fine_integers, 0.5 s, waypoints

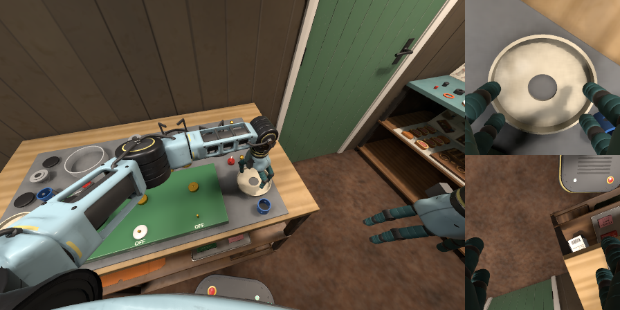R 274 -349 219, -1 0 -100, 0 100 0, 112, tips 19 -66 131, 19 66 131, -19 66 131, -19 -66 131. L 492 -36 60, 0 0 -100, -62 -79 0, 80, tips 19 47 131, 19 -49 131, -19 -48 131, -19 48 131. Base. Camera 129 7 611, 63 7 -77, 11 -99 0
27406,-34896,21917,-6,-31354,-21,11170,1857,-6587,13115,1857,6574,13119,-1857,6574,13120,-1857,-6572,13120,49206,-3592,6026,-29681,10220,10,7991,1860,4710,13117,1857,-4901,13132,-1857,-4817,13118,-1857,4785,13124,0,0,0

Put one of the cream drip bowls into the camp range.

27412,-34907,21910,-5,-31359,-11,11170,1857,-6583,13116,1857,6567,13122,-1857,6567,13122,-1857,-6567,13122,49231,-3526,3459,-29682,10213,2,7549,1860,4614,13118,1857,-4642,13138,-1857,-4588,13125,-1857,4640,13131,-2,3,-1
